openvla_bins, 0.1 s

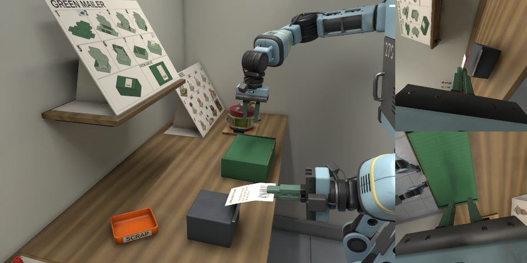R 195 -49 1119, -1 92 38, -94 -14 31, 28. L 173 140 703, -94 1 34, 13 93 34, 0. Base. Camera 1286, -2 -93 -38

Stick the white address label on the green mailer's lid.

128 128 128 128 128 128 66 130 123 134 128 129 128 0 128 128 128
